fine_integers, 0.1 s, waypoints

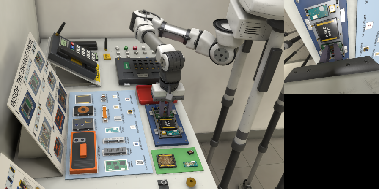R 463 248 39, 0 -1 -100, 97 23 0, 15. Base. Camera 538 1168 777, 1 -81 -58, -100 -7 7
46274,24799,3942,19525,24561,-79,1506,0,0,0

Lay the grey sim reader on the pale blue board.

46275,24799,4735,19658,24508,47,1207,-39,-35,-2
